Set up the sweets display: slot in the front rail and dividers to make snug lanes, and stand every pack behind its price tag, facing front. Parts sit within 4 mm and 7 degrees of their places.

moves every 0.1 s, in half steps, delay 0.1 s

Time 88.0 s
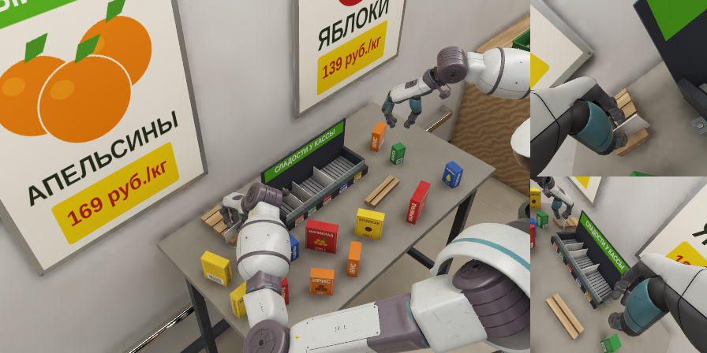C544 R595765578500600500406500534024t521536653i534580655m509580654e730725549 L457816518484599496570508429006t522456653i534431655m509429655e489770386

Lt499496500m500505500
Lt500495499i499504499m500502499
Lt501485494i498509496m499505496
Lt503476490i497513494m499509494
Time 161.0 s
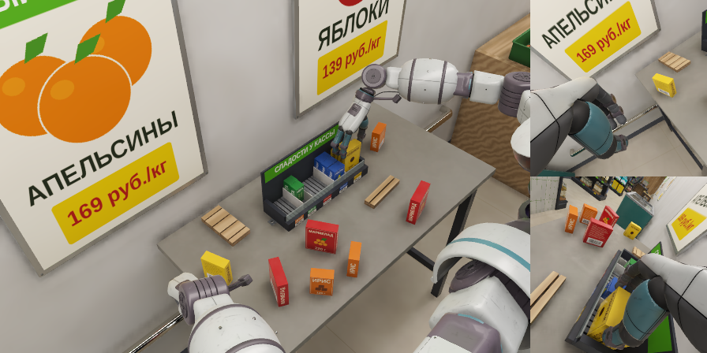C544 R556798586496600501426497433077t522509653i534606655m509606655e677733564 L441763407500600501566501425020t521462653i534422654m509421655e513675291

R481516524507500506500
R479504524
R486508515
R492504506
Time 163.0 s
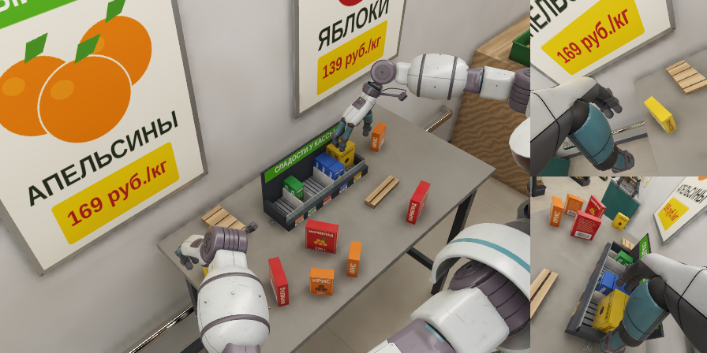C544 R562790591495600505415498448098t521498653i534617655m509617655e685730564 L442782453500600502581501442083t521494653i534390655m509390654e488729319

R634434508496572499500 L507566609499484504500
R637438507494574498500 L503562598499486504500t500504500
R635440506494574500500 L502550573499490502500
R634440508494572500500 L501536544499494502500
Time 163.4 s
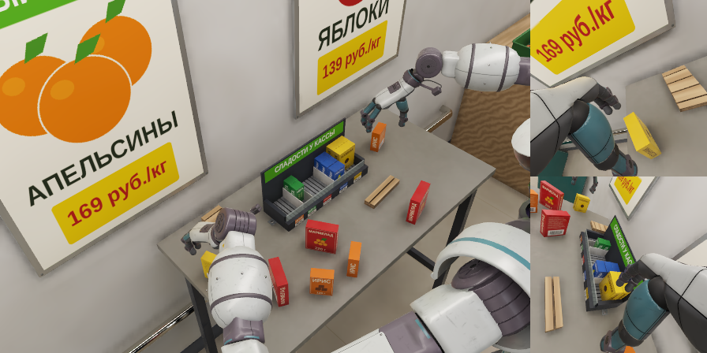C544 R590777593498600504400498496097t521499653i534617655m509617655e717719557 L443795474499600501587501451101t522503653i534381655m510382654e484750343

R630440507494570498500 L501520519
R625444506496566499500
R596458504497552497500
R565474504497536497500
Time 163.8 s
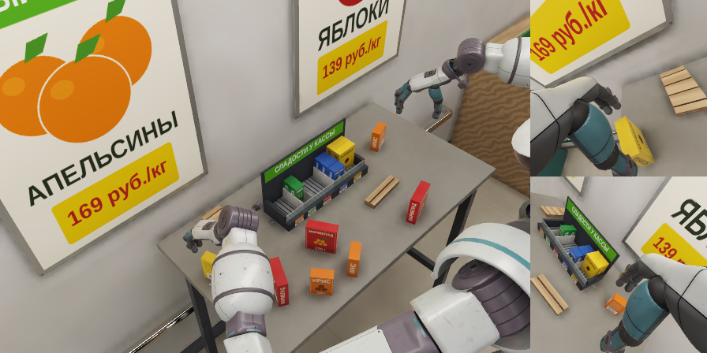C544 R615766594499600501409498542097t521499653i534617655m509617655e743710542 L443798477499600501588501452101t521503653i534381655m510381654e484755349

R528488503499518498500
R509496504
hold
hold
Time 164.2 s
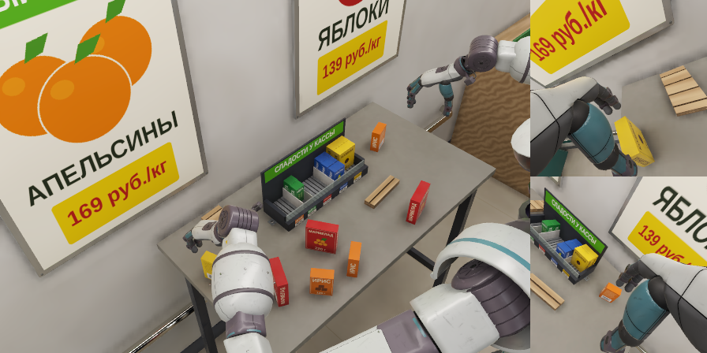C544 R621763595500600500415500553097t521499653i534617655m509617655e749708537 L443798477499600501588501452101t521503653i534381655m510381654e484755349

R500498500500500500500
hold
L500502500t500498500i500501500m500501500
L498512501t500495500i500505500m500505500
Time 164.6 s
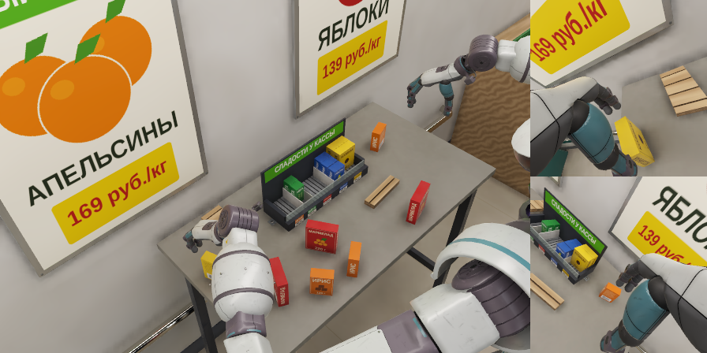C544 R621763595500600501415500553097t521499653i534617655m509617655e749708537 L443798477499600501588502452101t521502653i534382655m510381654e485755349

L498526501500498500500t500492500i500508500m500508500
L498534499t500490500i500510500m500510500
L498536499t500489500i500510500m500511500
L498526499t500489500i500511500m500511500
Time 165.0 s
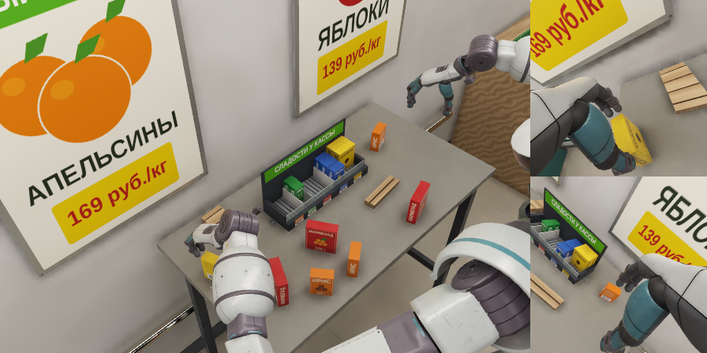C544 R621763595500600500415500553097t521499653i534617655m509617655e749708537 L443804477499600501588501453080t522493653i534392655m509392654e486758349

L500516500t500499500i500501500m499500500
R500502500 L501510498t500493500i500501500m499501500
Lt501487500i499504500m499504499
Lt501485500i499507500m500507499
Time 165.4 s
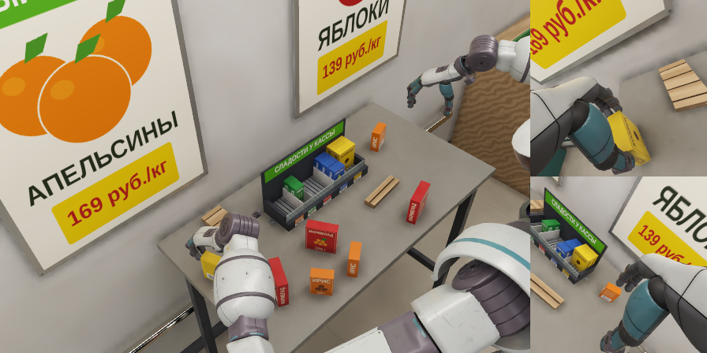C544 R622763595500600500415500553097t521499653i534617655m509617655e749708537 L443806477498600501588502453079t521492653i534393654m509392654e486758349

hold
Lt500484500i499509500m500508500
L500496500
L500480500m500508499
L500452500e488478499
L498408499e483464502
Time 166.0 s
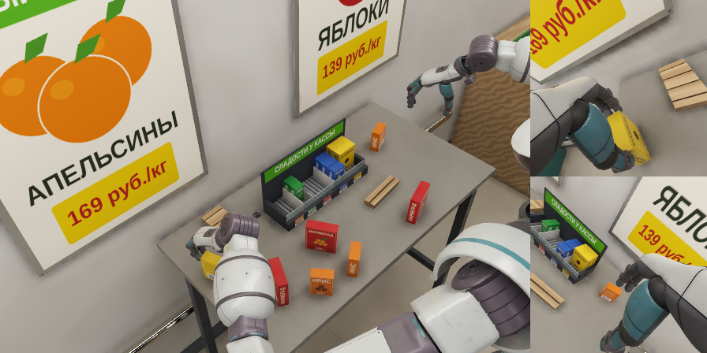C544 R621763595500600500415500553097t521499653i534617655m509617655e749708537 L443805477499600501588501453078t521491653i533394655m509393655e486758349

L503380503500502500500e480458507
L517366513500506500500
L540388529500516500500
L574434558500532500500
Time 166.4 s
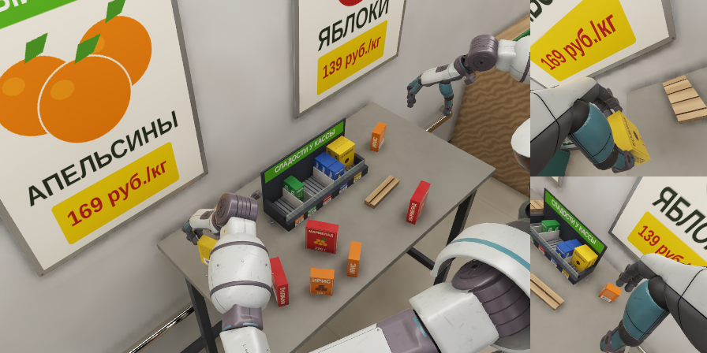C544 R621763595500600501415500553097t521499653i534617655m509617655e749708537 L444784478498600501587502452077t521492653i533394655m509394654e482751351

L601478582499546498500
L612500593499552498500e496520563
L614498594500552500500e497518567
L615496592502552501500e500518572
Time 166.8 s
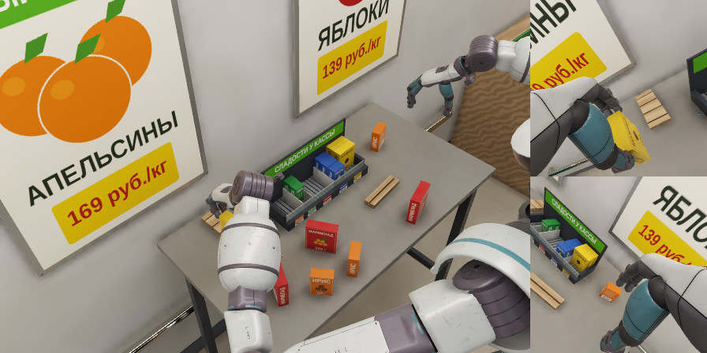C544 R621763595500600500415500553097t521499653i534617655m509617655e749708537 L464776495499600501568502426077t521492653i533394655m509394654e480753364

L615498592501552498500e504522580
L614498594501552498500e506518586
L614500594501552498500e509516591
L614500594501552498500e511516594
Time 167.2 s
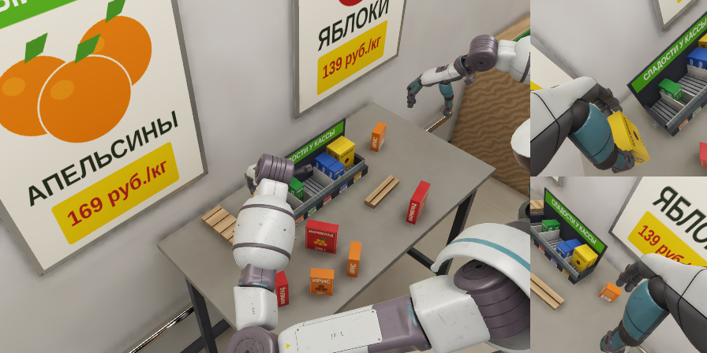C544 R621763595500600501415500553097t521499653i534617655m509617655e749708537 L484775511499600501541501409077t521492653i533394655m509394654e481756377

L614500594501552498500e516514599
L614498594502552499500e521510603
L614496594502552499500e524506605
L613498591501552498500e530504609
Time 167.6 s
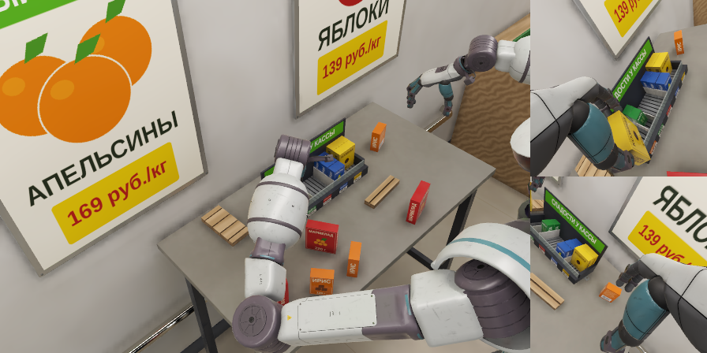C544 R621763595500600501415500553097t521499653i534617655m509617655e749708537 L508775530499600501506501400077t521492653i533394655m509394654e484758397

L612500593501552498500e535502612
L612498593502550499500e543496614
R500500500 L614498594502550499500e550492616
L615498592501552498500e558488620
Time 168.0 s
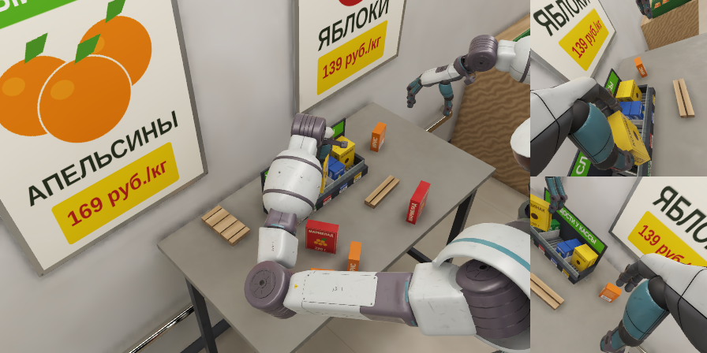C544 R621763595500600501415500553097t521499653i534617655m509617655e749708537 L530775549500600501470501405077t521492653i533394655m509394654e491758420

L614496594501552498500e565484622
L614498594502550501500e574480621
L604510585502546501500e576484606
L577542563502534501500e564502572
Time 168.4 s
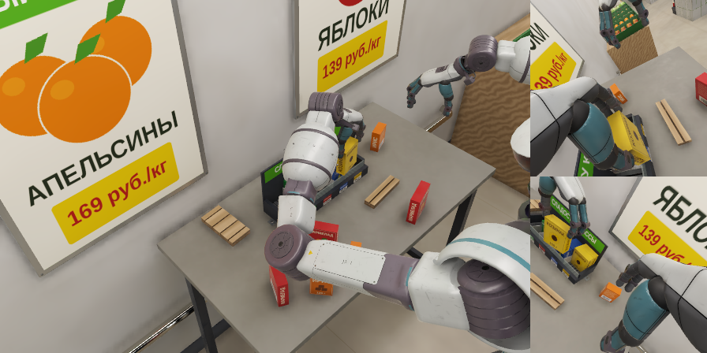C544 R621763595500600500415500553097t521499653i534617655m509617655e749708537 L556775570501600501435501424077t521492653i533394655m509394654e508753451

L544572536501520498500e547522535
L517568513
L501540502
L497522497502500501500
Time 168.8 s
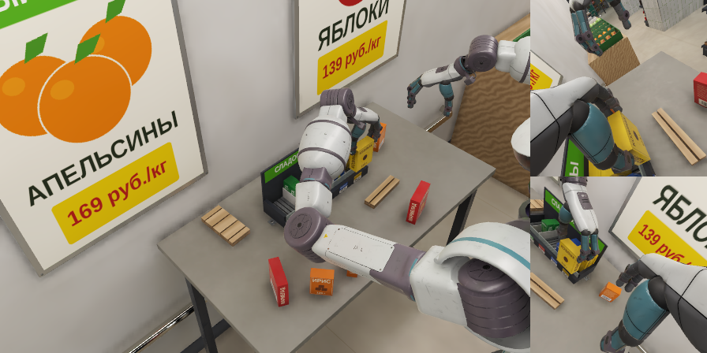C544 R622763595500600500415500553097t521499653i534617655m509617655e749708537 L565786577501600501425501433077t521492653i533394655m509394654e514756456

hold
hold
hold
L486500515498500501500
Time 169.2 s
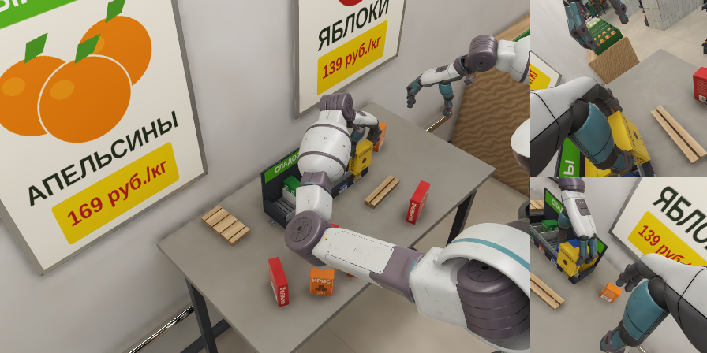C544 R621763595500600501415500553097t521499653i534617655m509617655e749708537 L565788577501600501425502434077t521492653i533394655m509394654e515758455

L473500532497500503500
L466498545497500503500
L470500542497500503500
L480504528497500505500
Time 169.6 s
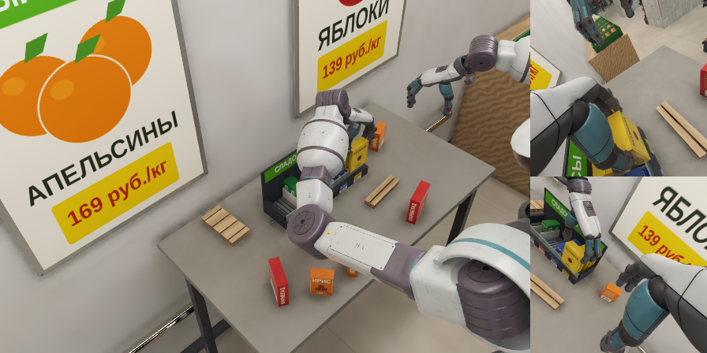C544 R621763594500600501415500553097t521499653i534617655m509617655e749708537 L560789582500600500425500434077t521492653i533394655m509394654e517754459

L496508514497500505500
L503508505
L505506503
L501512498505500497500
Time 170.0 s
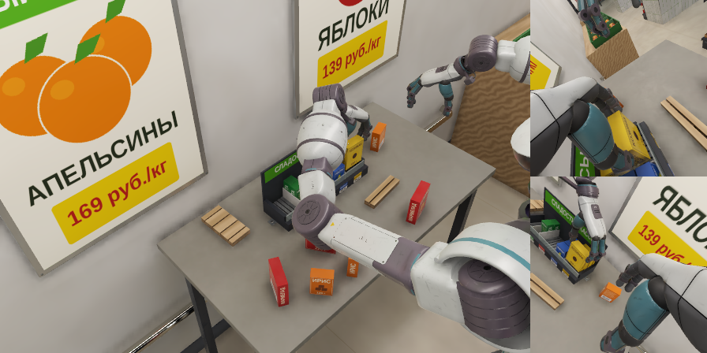C544 R621763595500600500415500553097t521499653i534617655m509617655e749708537 L558790586497600497425496434077t521492653i533394655m509394654e520752463

L493520494508500494500
L490536491506498493500
L494546492503500495500
L499544496
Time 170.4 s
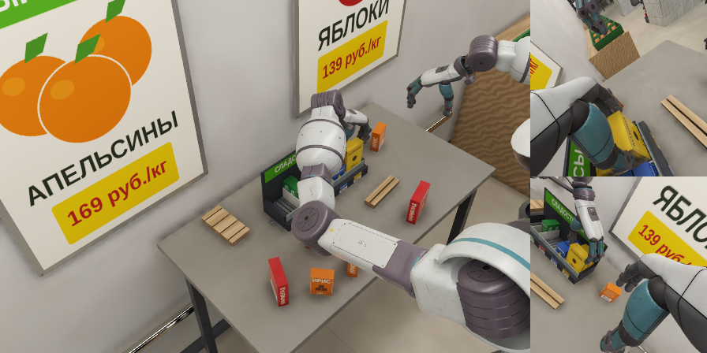C544 R621763595500600500415500553097t521499653i534617655m509617655e749708537 L558794585500600500425500433077t521492653i533394655m509394654e519756460

L502530499
L502512501
hold
hold
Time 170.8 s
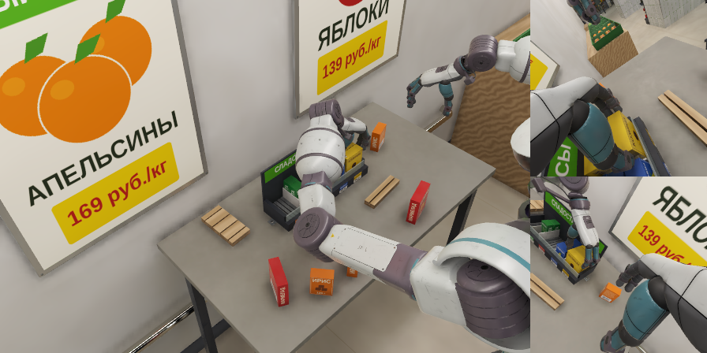C544 R621763595500600501415500553097t521499653i534617655m509617655e749708537 L558801585501600501425502434077t521492653i533394655m509394654e520760459

hold
L500500500
Lt501492500i500504500m500504500
Lt500501500i500501500m500501500
Li500499500m500499500
hold
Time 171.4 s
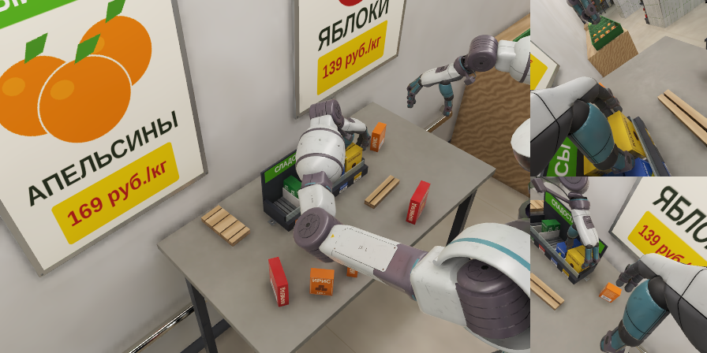C544 R621763595500600500415500553097t521499653i534617655m509617655e749708537 L558801585501600501425502434080t521494653i534393655m509393654e520760459

L500498500t500499500i500499500m500499500
Lt500501500i500499500m500499500
L500490500t500504500i500494500m500494500
L498478499t500509500i500490500m500490500
L498466499t500507500i500492500m500492500e487480503
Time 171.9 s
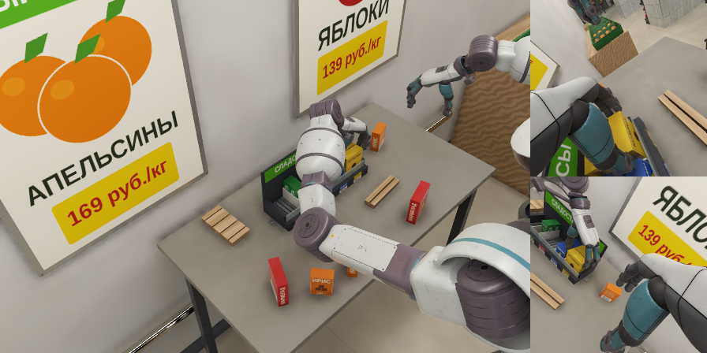C544 R621763595500600500415500553097t521499653i534617655m509617655e749708537 L558800585501600501425502434087t521496653i534389655m509389655e520759459

L500462500t500503500i500497500m500497500
L500470500
L500484500
hold
